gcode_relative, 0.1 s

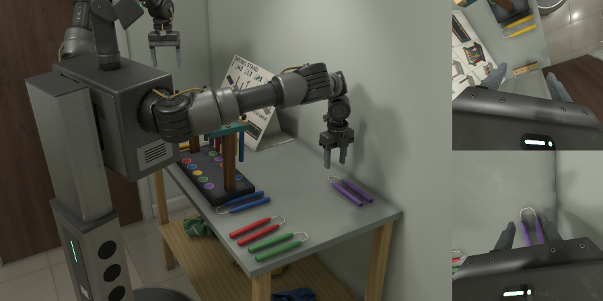R 634 -373 75, 0 0 -100, 95 -30 0, 53. L 442 281 341, 0 0 -100, -64 77 0, 82. Base. Camera -570 -1146 904, 59 65 -48, 72 -69 -4

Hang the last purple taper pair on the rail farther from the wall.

T1 G91 G1 X0.3 Y-0.2 Z-3.7 A0.0 B0.0 C0.0 S58.4
